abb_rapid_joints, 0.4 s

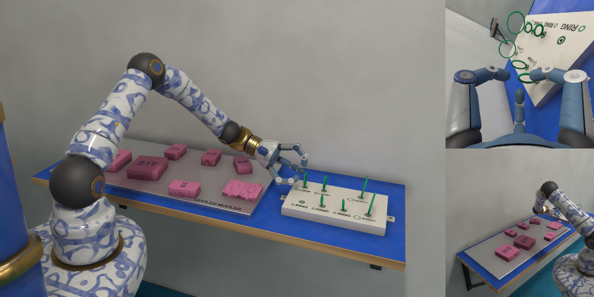R joints -3 53 -30 93 -70 51 -43, 520 -393 59, -9 -95 -31, 5 31 -95, 36, tips 0 -26 132, 23 13 132, -22 13 133. Torso joints 424. Base. Camera -530 -577 584, 85 35 -40, 38 -92 0
MoveAbsJ [-3.1,52.8,-30.0,93.2,-70.5,51.1,-43.3], vmax, fine, tool0;
g_MoveTo 35.6;
Set_thumb [0.0,-25.9,132.4];
Set_index [22.6,13.1,132.5];
Set_middle [-22.2,12.6,132.7];
Set_torso [423.5];
Set_base [0.0,0.0,0.0];

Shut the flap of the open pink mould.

MoveAbsJ [-5.5,50.7,-29.3,94.3,-69.0,53.7,-44.3], vmax, fine, tool0;
g_MoveTo 35.5;
Set_thumb [0.0,-25.4,132.6];
Set_index [22.0,13.0,132.8];
Set_middle [-22.4,12.8,132.8];
Set_base [-0.1,-0.1,0.0];
